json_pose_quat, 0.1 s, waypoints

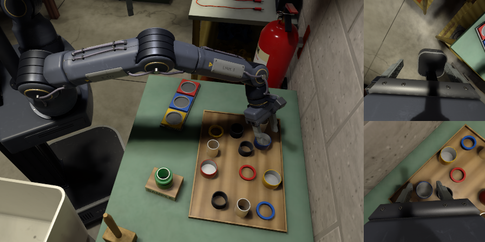R 651 -526 84, 13 -48 -86, -97 -26 0, 62. L 416 158 243, 0 0 -100, 0 -100 0, 110. Base. Camera 168 -881 870, 25 54 -80, 90 -43 -1
{"right": {"position": [0.651, -0.526, 0.084], "rotation": [0.159, 0.767, -0.587, 0.206], "gripper": 0.062}, "left": {"position": [0.416, 0.158, 0.243], "rotation": [0.000, -1.000, 0.000, 0.001], "gripper": 0.110}, "base": [0.000, 0.000, 0.000]}

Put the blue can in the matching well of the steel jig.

{"right": {"position": [0.651, -0.515, 0.073], "rotation": [0.171, 0.729, -0.633, 0.196]}, "left": {"rotation": [0.000, -1.000, 0.000, 0.000]}}
